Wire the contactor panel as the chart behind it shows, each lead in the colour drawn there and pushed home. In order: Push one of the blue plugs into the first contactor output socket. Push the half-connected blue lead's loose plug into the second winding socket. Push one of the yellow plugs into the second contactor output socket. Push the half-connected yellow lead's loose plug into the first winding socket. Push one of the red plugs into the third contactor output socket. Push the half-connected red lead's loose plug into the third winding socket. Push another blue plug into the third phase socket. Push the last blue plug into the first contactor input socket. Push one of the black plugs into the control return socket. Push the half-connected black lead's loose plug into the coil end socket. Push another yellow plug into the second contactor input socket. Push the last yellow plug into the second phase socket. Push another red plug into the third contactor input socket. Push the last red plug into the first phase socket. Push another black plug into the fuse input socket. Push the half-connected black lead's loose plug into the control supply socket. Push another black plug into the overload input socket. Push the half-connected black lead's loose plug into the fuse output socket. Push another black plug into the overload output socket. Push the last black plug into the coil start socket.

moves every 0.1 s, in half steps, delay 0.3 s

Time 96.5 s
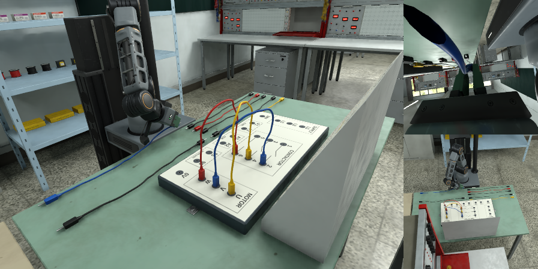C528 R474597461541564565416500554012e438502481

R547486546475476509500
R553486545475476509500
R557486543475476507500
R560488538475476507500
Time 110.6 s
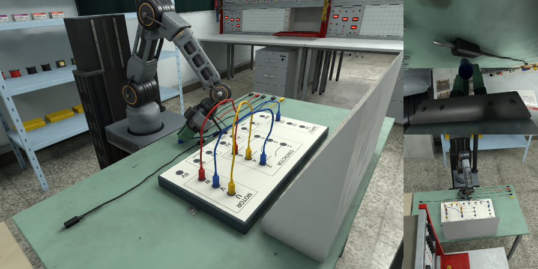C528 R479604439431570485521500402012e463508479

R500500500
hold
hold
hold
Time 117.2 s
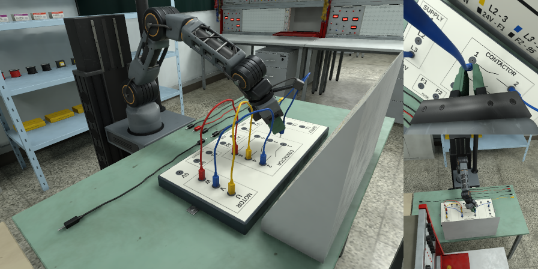C528 R555589419550586505510500401012e469515468

hold
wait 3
R500510500
R500520500
R500522500
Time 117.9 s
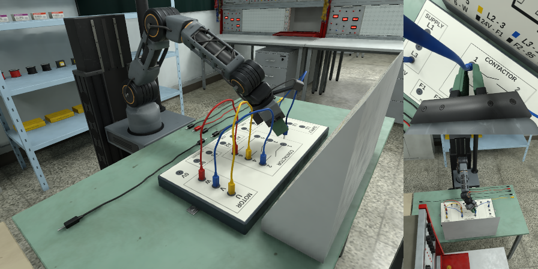C528 R557589419555584505509500400012e469516467

R500518500
R500516500
R500514500
R500508500
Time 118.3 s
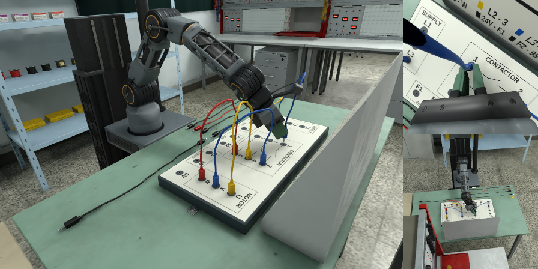C528 R557593419555584505510500400012e470516466

hold
R500504500500500500500
hold
hold
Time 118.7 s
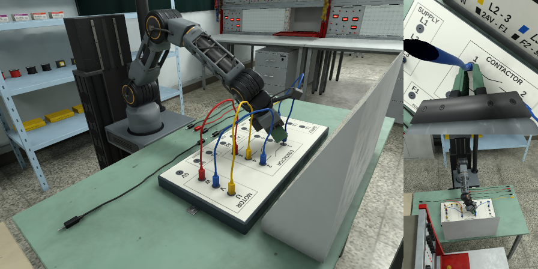C528 R557595419555583505510500400012e471517466

R500516500
R500530500
R500536500
R500540500
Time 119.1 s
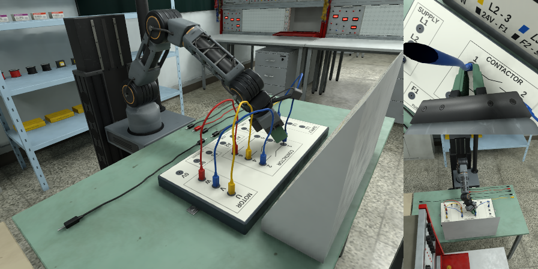C528 R557595419555583505510500400012e471517466

R500538500
R500536500
R500520500
R500506500
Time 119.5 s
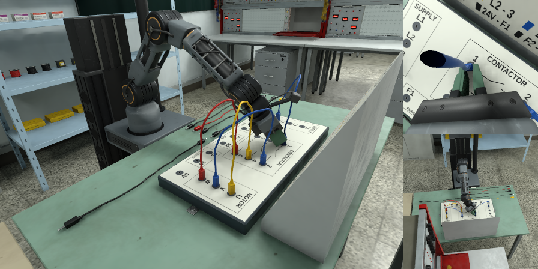C528 R557598419557582505510499400012e471518465

R500498500
R500496500
R500496500
hold
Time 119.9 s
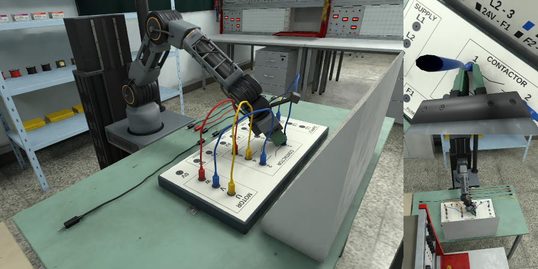C528 R557598419556582505510500400012e471518465

hold
R500500500
hold
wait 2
R500500500500500500510
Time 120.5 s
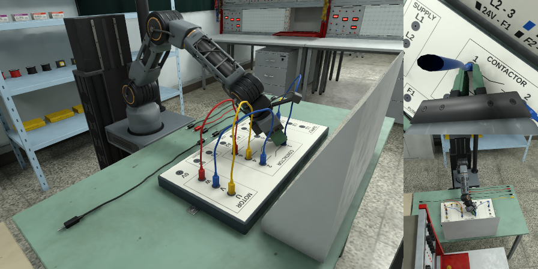C528 R557598419555583505510500400012e471518465

hold
hold
hold
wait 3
R496494500
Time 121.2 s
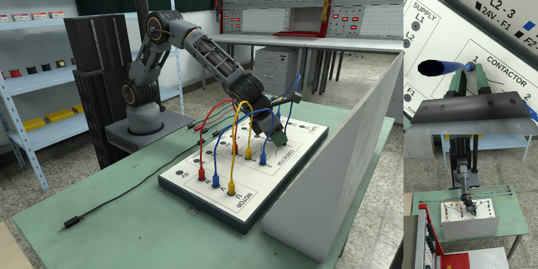C528 R557598419555583505510500400022e471518465

R490486499
R482478500498500504500
R474472503497498512500
R471464509496494521500
R469458513494490525500
R470456519493488529500
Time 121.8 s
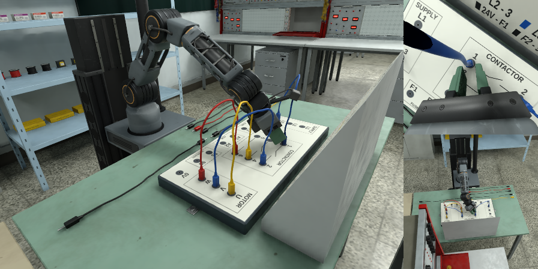C528 R555595419554584505510500400022e470516466

R468452523491488533500
R469454529491486533500
R469456533491486533500
R469460535489484533500
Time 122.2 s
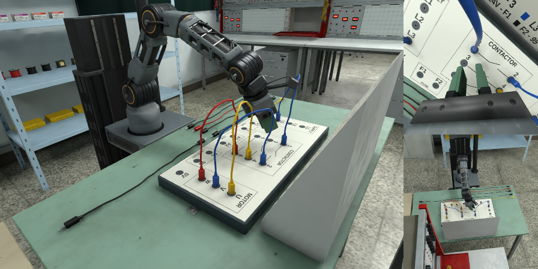C528 R549588421540591504515498401022e467513471

R470466539489484531500
R468476541487486531500
R468486543487486531500
R468496543487484531500
